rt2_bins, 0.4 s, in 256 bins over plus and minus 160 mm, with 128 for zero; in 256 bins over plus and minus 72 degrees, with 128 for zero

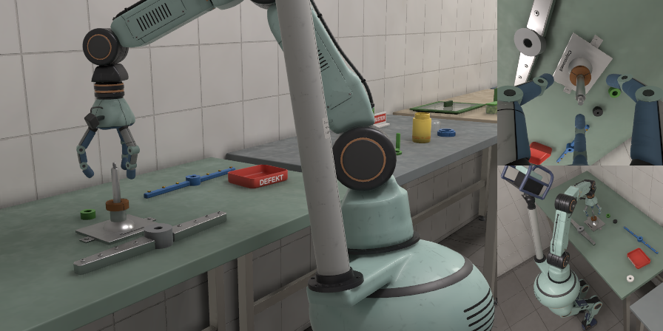R 405 248 135, 0 0 -100, 100 1 0, 86, tips 0 -51 147, 44 26 146, -44 25 147. Base. Camera -616 960 415, 65 -72 -22, -74 -67 -2

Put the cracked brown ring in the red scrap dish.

0 128 129 83 128 128 128 101 128 128 128 128 128 128 128 128 128 128 128 128
